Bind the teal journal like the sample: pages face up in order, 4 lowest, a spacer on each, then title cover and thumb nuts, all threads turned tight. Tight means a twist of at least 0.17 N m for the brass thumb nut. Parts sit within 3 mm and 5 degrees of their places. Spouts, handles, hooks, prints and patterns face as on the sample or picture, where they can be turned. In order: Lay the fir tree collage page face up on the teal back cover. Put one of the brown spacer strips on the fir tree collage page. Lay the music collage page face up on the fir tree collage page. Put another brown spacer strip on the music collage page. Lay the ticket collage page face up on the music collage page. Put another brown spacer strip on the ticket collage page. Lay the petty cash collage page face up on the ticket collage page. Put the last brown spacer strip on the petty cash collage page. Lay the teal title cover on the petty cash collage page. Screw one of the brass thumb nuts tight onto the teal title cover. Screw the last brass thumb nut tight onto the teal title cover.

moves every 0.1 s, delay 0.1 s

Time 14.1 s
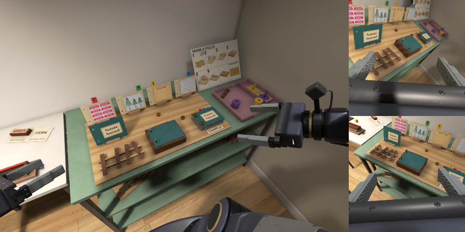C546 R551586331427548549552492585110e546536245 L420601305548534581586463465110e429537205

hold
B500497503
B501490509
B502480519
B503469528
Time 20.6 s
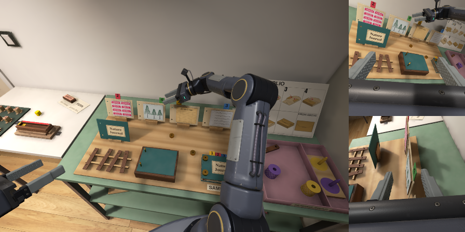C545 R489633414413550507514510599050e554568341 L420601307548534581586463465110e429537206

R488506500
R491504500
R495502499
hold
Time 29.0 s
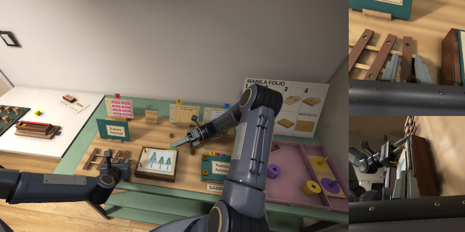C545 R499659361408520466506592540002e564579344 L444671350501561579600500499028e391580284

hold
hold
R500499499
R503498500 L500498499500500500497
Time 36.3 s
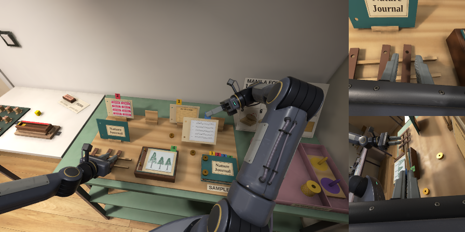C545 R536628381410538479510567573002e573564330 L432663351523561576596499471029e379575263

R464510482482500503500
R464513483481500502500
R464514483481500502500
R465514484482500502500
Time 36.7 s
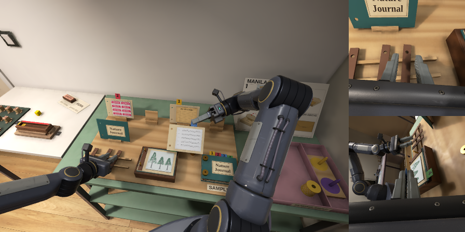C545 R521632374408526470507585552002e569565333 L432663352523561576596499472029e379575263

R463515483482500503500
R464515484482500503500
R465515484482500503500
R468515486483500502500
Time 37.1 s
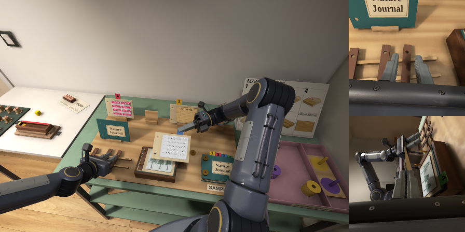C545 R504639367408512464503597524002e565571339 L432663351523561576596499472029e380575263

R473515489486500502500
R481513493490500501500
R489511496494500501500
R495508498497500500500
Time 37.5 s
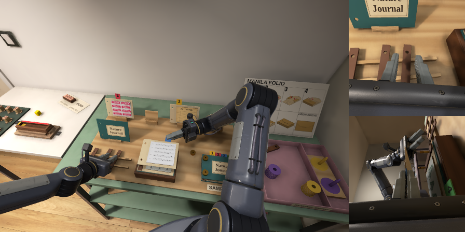C545 R492646362407501462500600503002e561578345 L432663351523561576596499472029e380575263

R499506500
hold
hold
hold
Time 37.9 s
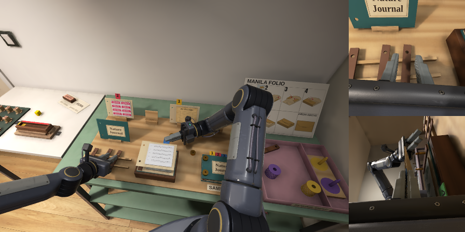C545 R491649362407500462500600500002e560581347 L432663351523561576596499472029e380575263

hold
R500500499
R501500499
hold
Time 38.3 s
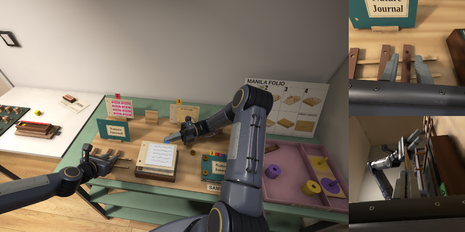C545 R491649362407500462500600500002e560581347 L432663351523561576596499472029e380575263

hold
hold
R500501500501500500500 L500501499
R499503500 L500502499
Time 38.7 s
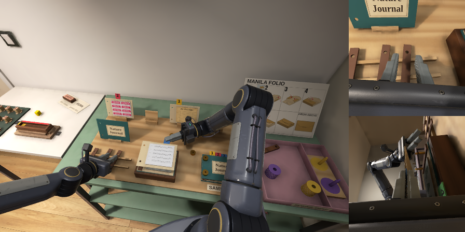C545 R491649362407501462500600500002e560581347 L432663351523561576596499472029e380575263

R499506499502500500500 L500503499
R499508499 L500504499
R500509499502501500500 L500505499
R500509499502501500500 L500505499
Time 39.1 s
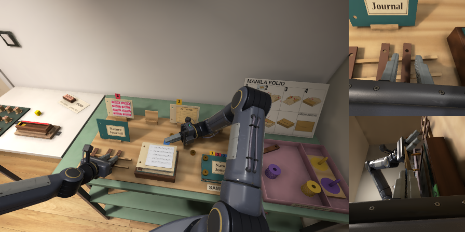C545 R491651362407501462500600502002e560583348 L432665351523561576596499471029e379577264

R500508499505500499500 L500505499
R500507499509500498500 L500506499
R500505499513500498500 L500505499
R500504499515500498500 L501505498
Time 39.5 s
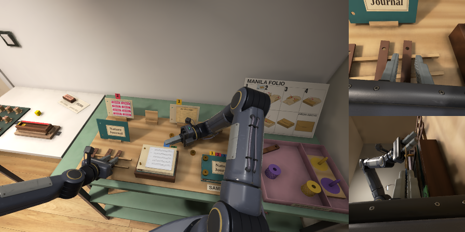C545 R491656362407506463502599512002e560584348 L432668351523561576596499472029e378579265

R500503499516500498500 L501505499
R500503499516500498500 L500506499500500499500
R500502499514500498500 L500504499
R500501499510499498500 L500503499
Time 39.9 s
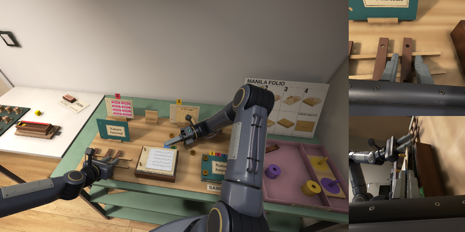C545 R491657362408517466505594534002e560580346 L432670351523561576596499472029e377582265

R501500499506500499500 L501501499
hold
hold
hold
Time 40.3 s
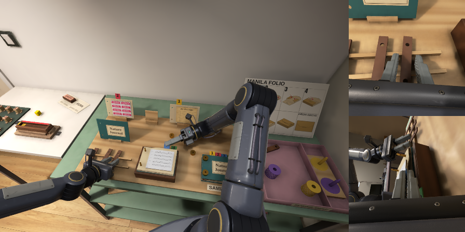C545 R491657362408520467506591541002e560578345 L432671351523561576596498472029e376584266

R500500499500500500511 L500499499500500500487
hold
hold
hold
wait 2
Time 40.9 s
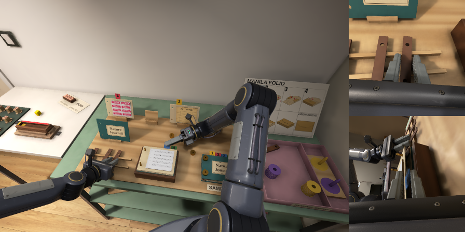C545 R491658362408520467506591541013e560578345 L432671351523561576596498472018e376583265

hold
R503498500 L500498499
R507497502 L500496499
R514495504 L501492499
R518491506 L503488499
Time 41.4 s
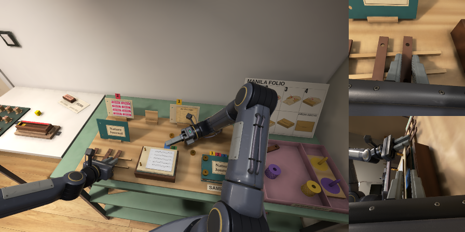C545 R492657363408521467506591541013e561577345 L432670351523561576596499472018e376583265

R515484509502500499500 L508486499500499500500
R507479513505500499540 L513485498
R489479520510499499540 L518485497500498501500e516481510
R473482526514499498540 L521484497500497501500e519480512
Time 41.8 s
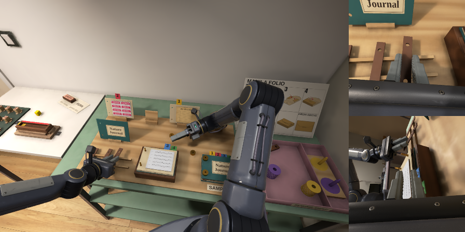C545 R498651367408522468507590544013e562574342 L435665351523561576596499472018e379577266

R460485531518499497540 L523484497500497500500e520481512
R457488532519500497529 L522485497500497500500
R455488533520500497500 L523485497500497500500
R455487534520500497500 L525486497500497500500
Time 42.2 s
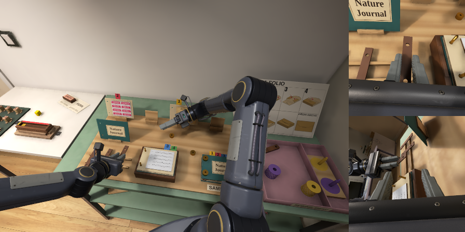C545 R484645380409533473509577563059e555571342 L444659350519561576597499476018e388569270

R455487534520500496500 L525488497501497500500
R456488534520501496500 L525489497501497501500
R455488534521501497500 L526489497500497501500
R455487535521500497500 L526489496500497500500
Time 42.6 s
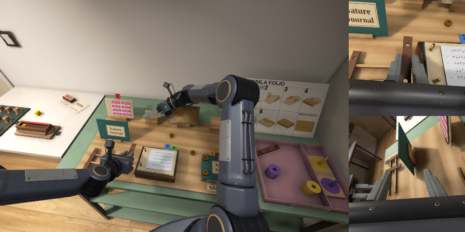C545 R467641392411542482511558581059e544571344 L453654349516561578598499480018e396565276

R456487534520500497500 L524491496500497500500
R456487534520500497500 L522493497500497500500
R457488534520500497500 L516497498
R461489531518501497500 L509501498
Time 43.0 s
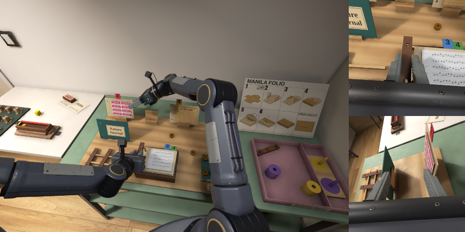C545 R446635409414550497513528595059e530575346 L465650348512561578599500485018e405561281

R469491524514501497500 L504504499
R481494515509501498500 L502504499500500500500
R492497507505500499500 L500502499
hold
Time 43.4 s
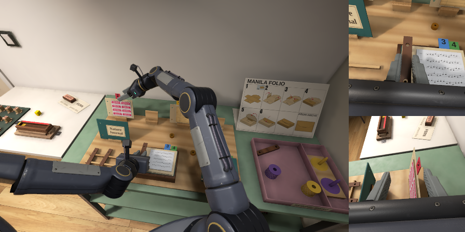C545 R430634416416553507513508599059e516585345 L465654345510561578599500487018e404566280

L500500499
hold
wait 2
R498501499 L500500499
R495503499 L500502500
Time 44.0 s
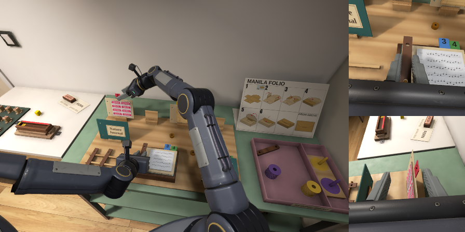C545 R432631420416553508514506599059e518582347 L468652348511561578599500486018e406563284

R491505500 L500505500
R488506501 L500507500
R487508500 L500510499
R487508500500501501500 L500512499
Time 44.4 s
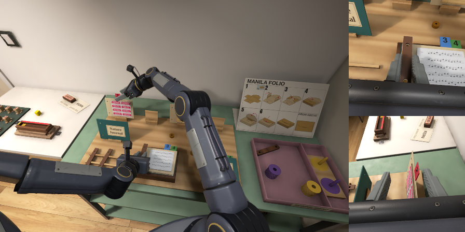C545 R430633421416553508514506599059e515586348 L468653348511561578599500486018e406565285

R488506500 L500512499
R491504500 L500509499
R496502499
hold
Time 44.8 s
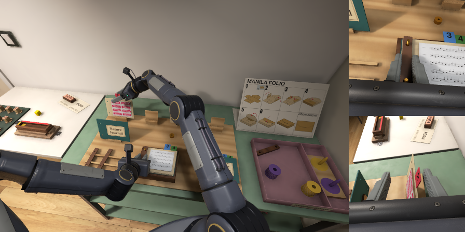C545 R421639418415552508513507599059e508593346 L465661345510561578599500487018e403572285

hold
hold
R501499499501500500460 L501500499500499500504
R500499499501500500460
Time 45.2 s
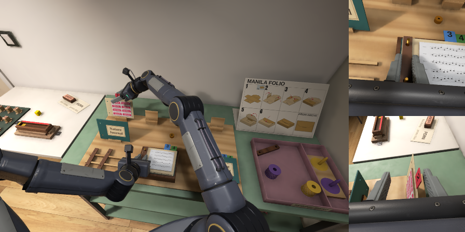C545 R424637421415552509514507599059e511591349 L468659348511561578599500486018e405570289

R500499499500500500460 L501500499500500500500
hold
R501499498
R501499498500500500460
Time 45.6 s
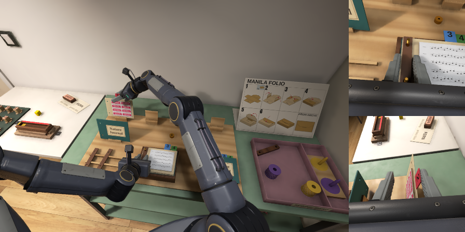C545 R424637421415552509514506599039e511591349 L468659348511561578599500486022e406570289

R501499499500500500468
hold
hold
R500499498
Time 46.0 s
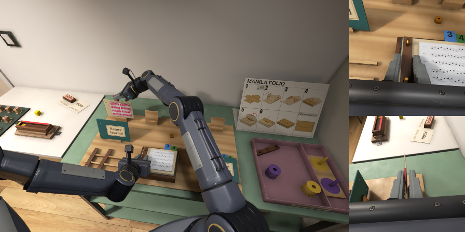C545 R424637421415553509514506599008e511591349 L468659348511561578599500486022e405570289

L500499499
R500497499 L500495499
R501495500 L499489500
R502490498 L495483500
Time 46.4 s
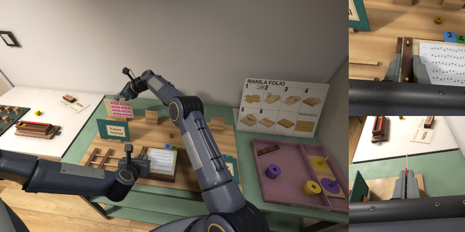C545 R424636422415553509514507599002e511591348 L468658348511561578599500486022e405569289

R503484496 L489482500500501500507
R505474491 L475490502500502500500
R507468486 L461501504500503500500
R511462480499500500500 L449510505500503500500
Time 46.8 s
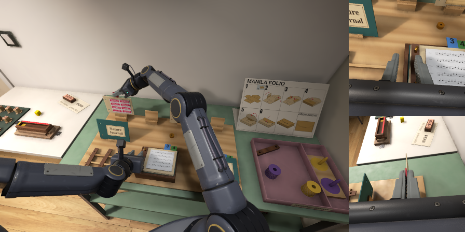C545 R425630420415553509514506599002e512586347 L463652349512561578599500485027e402563281

R514463476496500500500 L447514504500504500500
R520468474491500501500 L445515505500504500500
R524476473487499502500 L446515504500504499500
R528482474484499502500 L450514505500503499500
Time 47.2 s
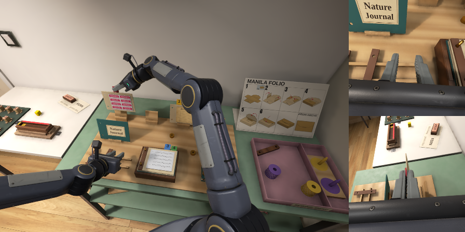C545 R429618407415552504514515598002e517573339 L435661348516562577598500480029e386571265

R530485474481500503500 L455512504500503500500
R530487474480500503500 L470507503
R532486474480499503500 L482504501
R531486474480499503500 L494501500
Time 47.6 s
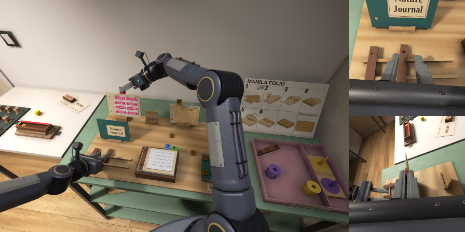C545 R441611397413548491513541591002e528565335 L419666350519562576597499477029e377578256

R531486474480499503500 L499500500501500500500
R530487474480500503500
R530489475480500503500
R528497476480499503500
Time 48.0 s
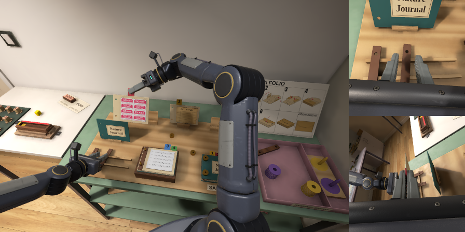C545 R453606386411540478510565575002e537560332 L418666350519561577597499476029e375579255

R525508478480499502500
R522521478480499502500
R520530479481500503500
R519536480481500503500
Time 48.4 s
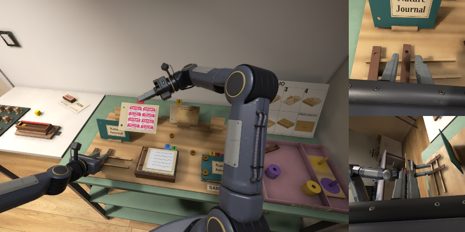C545 R467608380410529468508584553002e546557333 L421663353520561577597499476029e377576259

R518538480480500503500
R518540480480499503500
R518539480481499503500
R519540480480500502500
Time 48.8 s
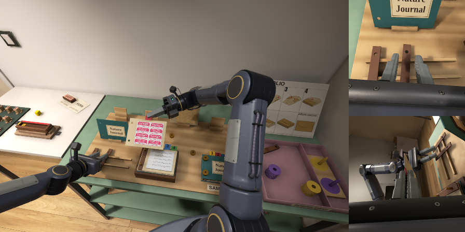C545 R474625372409514461504596527002e550564338 L421663353520561577597499476029e377576259

R518538481481500502500
R517537483482500502500
R515533486485499502500
R511528490489500502500
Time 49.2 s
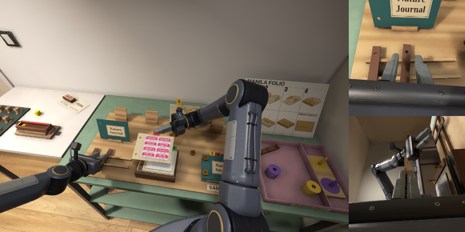C545 R481639365409502460501600503002e553575345 L421663353520561577597499476029e377576258

R507521495493500501500
R503513498
R502507500
R500503500500500500500
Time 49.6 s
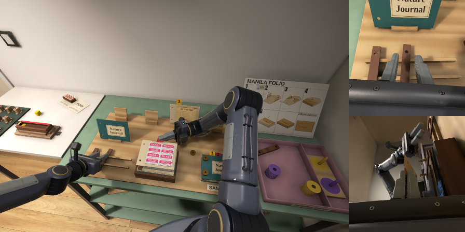C545 R484649363409495459499600491002e555584349 L420663353520561577597499476029e377576258

hold
R500499499
hold
hold
